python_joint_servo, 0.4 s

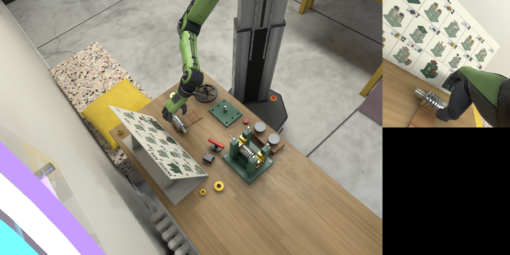R joints -3 39 95 -79 68, 422 -488 83, -5 -8 -100, 46 -89 5, 56, tips 15 12 124, 21 82 125, 4 82 125, -12 83 122. Torso joints 865. Base. Camera 1067 -356 1071, -50 -6 -86, 7 99 -11
arm.servo_j([-0.051, 0.675, 1.653, -1.372, 1.185])
arm.gripper.move(0.056)
arm.move_thumb(0.015, 0.012, 0.124)
arm.move_index(0.021, 0.082, 0.125)
arm.move_middle(0.004, 0.082, 0.125)
arm.move_ring(-0.012, 0.083, 0.122)
torso.move(0.865)
base.move(0.000, 0.000, 0.000)

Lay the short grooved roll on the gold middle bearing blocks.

arm.servo_j([-0.038, 0.625, 1.514, -1.233, 1.164])
arm.gripper.move(0.054)
arm.move_thumb(0.015, 0.013, 0.124)
arm.move_middle(0.004, 0.081, 0.125)
arm.move_ring(-0.012, 0.082, 0.122)
